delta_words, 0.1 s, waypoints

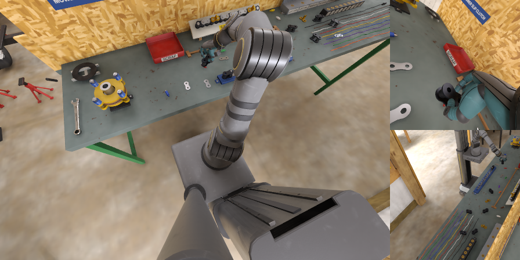R 60 494 581, 0 100 0, -74 0 67, 9, tips 15 23 90, 15 54 92, 6 37 53. Base. Camera 579, 0 93 36, 100 0 0

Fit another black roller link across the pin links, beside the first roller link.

R right 137 near 15 cw 20 close 9t500506497i501492497m500499501 B500500500
